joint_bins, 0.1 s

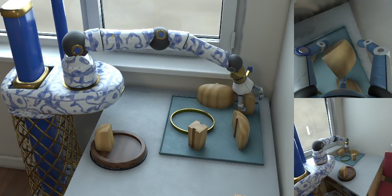R joints -25 87 -47 36 73 50 40, 778 194 66, 36 26 -90, 59 -81 0, 82, tips 0 -49 146, 42 24 146, -43 25 146. Torso joints 579. Base. Camera 613 -1321 1112, -16 80 -57, 98 18 -2

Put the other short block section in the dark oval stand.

128 128 128 128 128 128 128 107 128 131 128 126 127 128 130 127 128 128 128 128 128
